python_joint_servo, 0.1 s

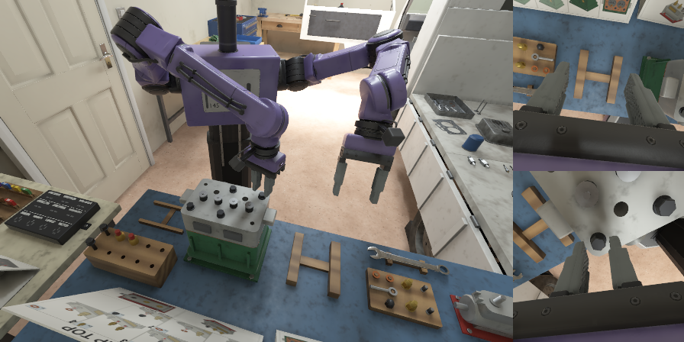R joints 129 -3 52 82 118 77 83, 479 56 249, 0 0 -100, -70 -71 0, 28. L joints 131 49 54 95 89 70 -5, 608 234 339, 42 -19 -89, -41 -91 0, 68. Torso joints 776. Base. Camera 928 -45 701, -75 14 -65, 15 99 3
right.servo_j([2.248, -0.059, 0.904, 1.434, 2.061, 1.337, 1.447])
right.gripper.move(0.028)
left.servo_j([2.293, 0.862, 0.948, 1.661, 1.559, 1.224, -0.090])
left.gripper.move(0.068)
torso.move(0.776)
base.move(0.000, 0.000, 0.000)

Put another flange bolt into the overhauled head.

right.servo_j([2.290, 0.012, 0.929, 1.472, 2.034, 1.398, 1.230])
left.servo_j([2.292, 0.860, 0.948, 1.661, 1.558, 1.225, -0.089])
